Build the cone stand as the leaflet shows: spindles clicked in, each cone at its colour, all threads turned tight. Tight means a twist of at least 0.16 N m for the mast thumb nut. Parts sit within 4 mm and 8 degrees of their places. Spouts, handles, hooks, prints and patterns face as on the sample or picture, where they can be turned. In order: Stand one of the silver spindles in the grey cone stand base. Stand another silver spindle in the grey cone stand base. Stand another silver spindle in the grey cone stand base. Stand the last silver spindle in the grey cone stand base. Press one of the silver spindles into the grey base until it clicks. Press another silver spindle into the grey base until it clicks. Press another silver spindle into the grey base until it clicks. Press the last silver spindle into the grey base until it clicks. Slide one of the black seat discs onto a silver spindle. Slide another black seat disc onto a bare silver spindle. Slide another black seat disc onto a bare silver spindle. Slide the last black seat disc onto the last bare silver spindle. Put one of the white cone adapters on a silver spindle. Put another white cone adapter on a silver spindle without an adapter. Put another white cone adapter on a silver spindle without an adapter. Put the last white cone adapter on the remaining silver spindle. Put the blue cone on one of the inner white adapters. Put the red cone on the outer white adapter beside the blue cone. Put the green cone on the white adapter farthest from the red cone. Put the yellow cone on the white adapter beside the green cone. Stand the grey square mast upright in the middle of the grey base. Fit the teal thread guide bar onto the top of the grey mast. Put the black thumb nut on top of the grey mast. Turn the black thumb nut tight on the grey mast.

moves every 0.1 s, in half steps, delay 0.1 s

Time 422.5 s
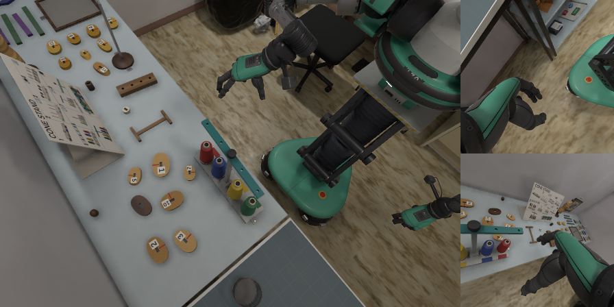C566 R515648362500600500400500506096t515487623i524606624m506606625r490540566l478540559e544629440 L689746298531594514586466538030t515476624i524431625m507431626r490460566l478461559e726616282

hold
hold
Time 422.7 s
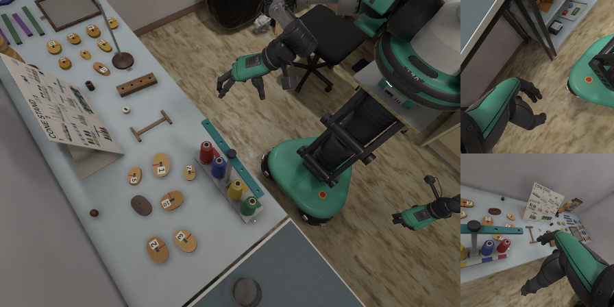C566 R515648362500600500400500506096t515487623i524606624m506606625r490540566l478540559e544629441 L689746298531594514586466538030t515476624i524431625m507431626r490460566l478461559e726616282

hold
hold
hold
hold
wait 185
done
